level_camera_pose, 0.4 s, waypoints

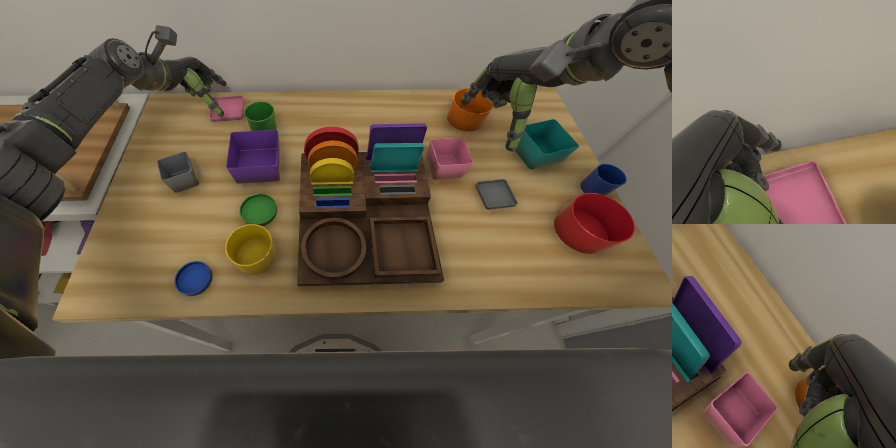R 252 338 386, 0 100 0, -40 0 92, 72, tips 15 -12 123, 15 106 124, 6 44 74, -10 41 66, -22 39 59. L -281 466 614, 54 84 8, 12 1 -99, 65, tips 15 8 124, 15 -101 125, 6 -44 74, -10 -40 66, -21 -39 59. Base. Head -1 61. Camera 509, 0 87 49, 100 0 0
R563585346500600500460500592072t500500500i500500500m500500500r500500500l500500500 L430617403554584508512501401065t500500500i500500500m500500500r500500500l500500500 B500500500 E500500

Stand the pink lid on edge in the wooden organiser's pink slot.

R563585346500600500460500592073i500501500 L430624404554584507512501401054t500488500i500511500 E501500
